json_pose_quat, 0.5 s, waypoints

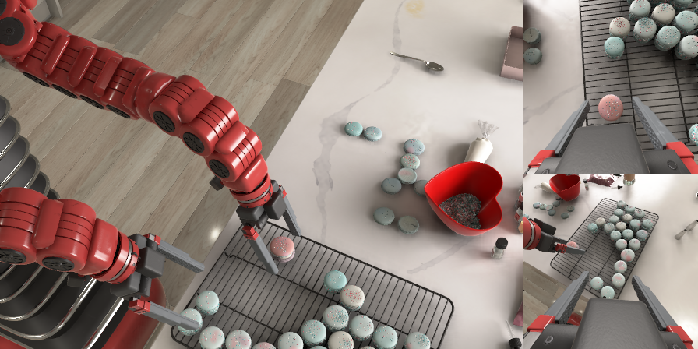R 675 -186 156, 50 32 -81, 38 -92 -13, 80. L 735 16 36, 38 -2 -93, -7 -100 0, 80. Camera 990 -547 988, -30 57 -77, 90 43 -3
{"right": {"position": [0.675, -0.186, 0.156], "rotation": [0.120, -0.936, -0.165, -0.288], "gripper": 0.080}, "left": {"position": [0.735, 0.016, 0.036], "rotation": [0.004, 0.981, -0.033, 0.193], "gripper": 0.080}}

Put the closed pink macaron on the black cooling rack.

{"right": {"rotation": [0.119, -0.935, -0.166, -0.289]}, "left": {"position": [0.712, 0.019, 0.123], "rotation": [0.006, 0.981, -0.032, 0.194]}}
